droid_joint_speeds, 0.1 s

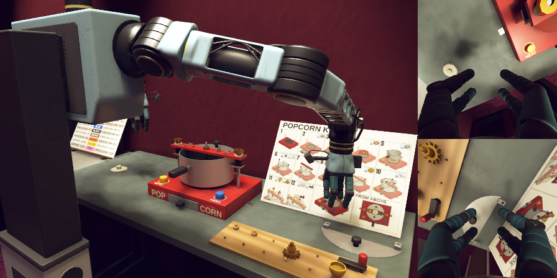R joints 47 76 -68 77 85 -68 -26, 424 -527 933, -1 0 -100, 90 43 -1, 34, tips 19 -25 131, 19 25 131, -19 26 131, -19 -25 131. L joints 90 60 -100 120 -95 81 -60, 406 215 1052, 0 1 -100, -50 -86 -1, 41, tips 18 28 131, 19 -29 131, -19 -28 131, -19 28 131. Torso joints 839. Base. Camera -400 -687 1301, 79 56 -25, 57 -82 -1

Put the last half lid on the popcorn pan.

[0.02, -0.23, -0.11, -0.93, 0.33, 0.10, 0.24, 0.69, 0.000, 0.000, 0.000, 0.000, 0.000, 0.000, 0.000, 0.000, 0.000, 0.000, 0.000, 0.000, 0.00, 0.00, 0.00, 0.00, 0.00, 0.00, 0.00, 0.64, 0.000, 0.000, 0.000, 0.000, 0.000, 0.000, 0.000, 0.000, 0.000, 0.000, 0.000, 0.000, 0.000, 0.000, 0.000, 0.00]
